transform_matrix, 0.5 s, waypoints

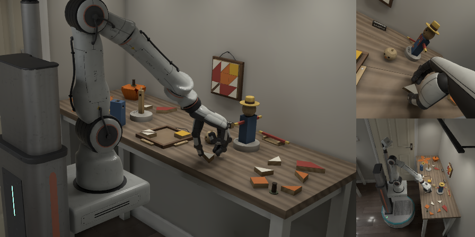R 484 -90 835, 0 0 -100, 90 -44 0, 40, tips 22 36 176, 33 97 178, 9 98 178, -14 57 94, -31 56 85. Base. Camera -748 -1155 1499, 67 67 -32, 71 -70 3
matrix: 0.436 0.900 0.002 0.484 0.900 -0.436 0.001 -0.090 0.002 0.001 -1.000 0.835; gripper: 0.040; thumb: 0.022 0.036 0.176; index: 0.033 0.097 0.178; middle: 0.009 0.098 0.178; ring: -0.014 0.057 0.094; little: -0.031 0.056 0.085
base: 0.000 0.000 0.000

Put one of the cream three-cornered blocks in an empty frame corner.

matrix: 0.428 0.904 0.002 0.484 0.904 -0.428 0.000 -0.090 0.001 0.001 -1.000 0.825; gripper: 0.007; thumb: 0.021 0.044 0.176; index: 0.034 0.087 0.177; middle: 0.009 0.089 0.177; little: -0.030 0.056 0.085
